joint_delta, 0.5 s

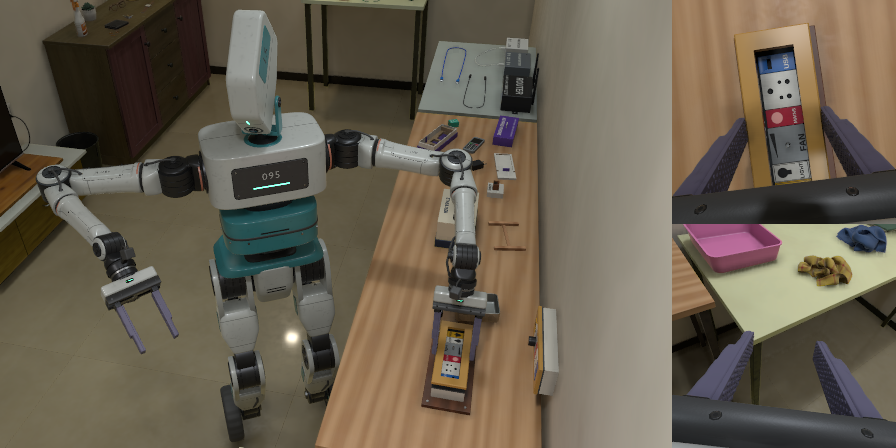R joints 83 103 -91 131 -109 27 18, 476 -348 235, 79 29 -54, 35 -94 0, 70. L joints 89 59 -104 82 -85 56 -9, 576 361 73, 28 -17 -94, -50 -87 0, 84. Torso joints 380. Base. Camera 1629 -242 1339, -78 22 -59, 28 96 -2

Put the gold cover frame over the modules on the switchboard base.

R500499500500499501501500 L486494499491498488497490 B500500500
